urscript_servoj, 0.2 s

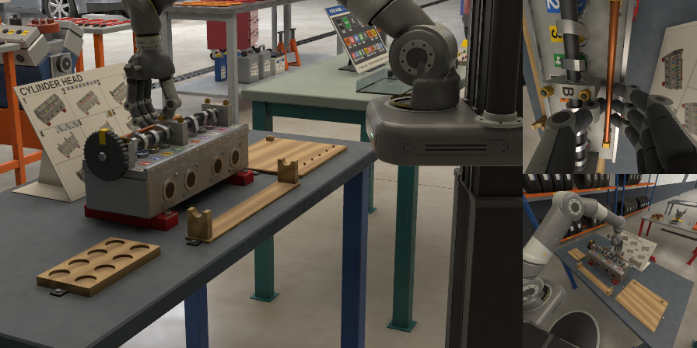R joints 21 45 -5 76 -16 74 -22, 644 -254 177, -6 3 -100, 90 -42 -7, 5, tips 0 -16 175, 30 12 177, 0 12 177, -30 11 178. Torso joints 806. Base. Camera 327 1646 614, 3 -96 -29, -100 -3 -1
servoj([0.3605, 0.7782, -0.0849, 1.3339, -0.2879, 1.2968, -0.3848])
rq_move(247)
set_thumb([0.000, -0.016, 0.175])
set_index([0.030, 0.012, 0.177])
set_middle([0.000, 0.012, 0.177])
set_ring([-0.030, 0.011, 0.178])
set_torso([0.806])
set_base([0.000, 0.000, 0.0000])

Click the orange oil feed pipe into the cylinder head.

servoj([0.3615, 0.7990, -0.0832, 1.3328, -0.2811, 1.2777, -0.3786])
rq_move(255)
set_thumb([0.000, 0.018, 0.156])
set_index([0.030, -0.009, 0.168])
set_middle([0.000, -0.007, 0.169])
set_ring([-0.030, -0.008, 0.168])
